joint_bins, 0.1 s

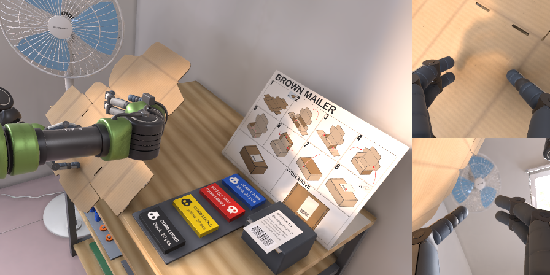R joints 4 3 78 -100 49 0, 550 -37 994, 7 98 -17, -98 9 16, 37, tips 0 -27 145, 12 27 147, -12 27 146. L joints -6 -10 67 64 -46 -38, 471 59 806, 86 -44 -27, -49 -53 -69, 71, tips 0 44 146, 12 -44 147, -12 -44 146. Torso joints 768. Base. Camera 146 -711 1433, 61 57 -56, 74 -65 15

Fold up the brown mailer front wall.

128 133 113 144 128 104 73 128 128 128 128 128 128 128 128 128 134 135 127 120 103 145 144 128 129 128 128 128 128 128 128 128 128 128 128 128
